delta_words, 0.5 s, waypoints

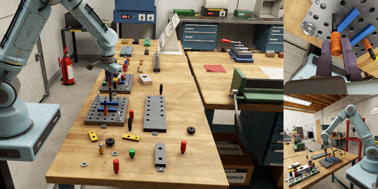R -150 473 1085, 0 100 1, 74 1 -67, 15. Base. Camera 600, 1 45 89, 100 -2 0

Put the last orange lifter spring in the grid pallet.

R down 6 tipaway 1 tipright 1 close 5 B500500500
